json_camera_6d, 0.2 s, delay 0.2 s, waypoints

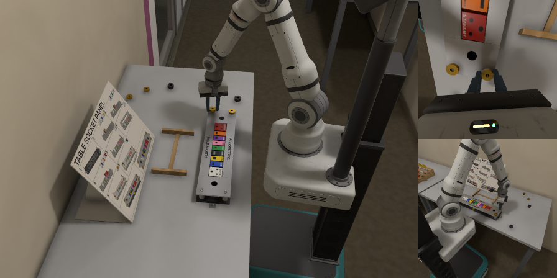R 15 -128 1726, -2 74 68, -99 8 -11, 26. Base. Camera 1145, 1 -73 -68
{"arm": {"position": [0.015, -0.128, 1.726], "rotation": [0.141, 0.672, -0.727, -0.990, 0.084, -0.114], "gripper": 0.026}, "base": [0.000, 0.000, 0.000]}

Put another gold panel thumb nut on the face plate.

{"arm": {"position": [0.014, -0.128, 1.727], "rotation": [-0.753, 0.436, -0.493, -0.658, -0.520, 0.545], "gripper": 0.021}, "base": [0.000, 0.000, 0.000]}
